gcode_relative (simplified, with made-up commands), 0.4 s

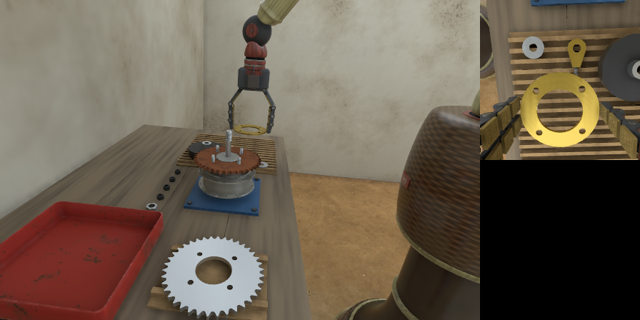R 654 -78 105, -1 1 -100, 98 19 -1, 105. Camera 465 744 356, 23 -89 -40, -96 -28 6

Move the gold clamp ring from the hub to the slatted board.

G91 G1 X1.2 Y-51.5 Z-55.0 A0.0 B0.0 C0.0 S97.1
